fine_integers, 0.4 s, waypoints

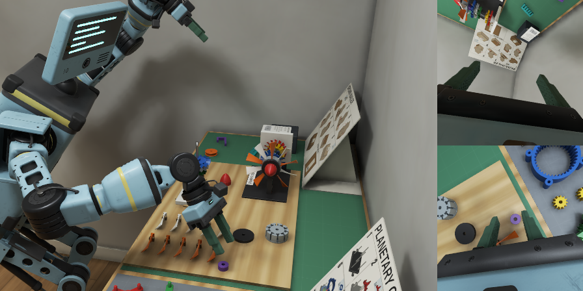R 609 -566 876, 44 -29 -85, -55 -83 -1, 44. L 603 48 1267, 71 0 -71, 0 100 0, 110. Base. Camera 493 -1432 1503, 11 91 -39, 99 -11 2
60920,-56609,87612,27561,-8372,7904,4369,60306,4765,126703,-17,23567,9,11000,0,0,0

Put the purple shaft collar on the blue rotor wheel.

61209,-57646,86412,27493,-8443,7943,4369,60283,4838,126725,-18,23567,8,11000,22,9,3
